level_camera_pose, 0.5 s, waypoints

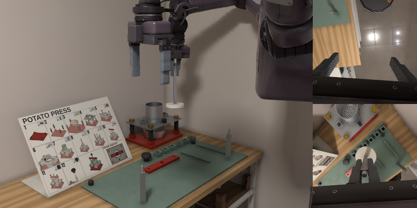R 77 243 1420, -4 98 17, 98 1 18, 12. L -18 132 752, 0 100 0, 57 0 -82, 110. Base. Camera 615, 0 26 97, 100 1 0
R519561605496598517598501518012 L496533438500600500557500418110 B500500500

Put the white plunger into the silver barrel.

R497565646482597518570500571000
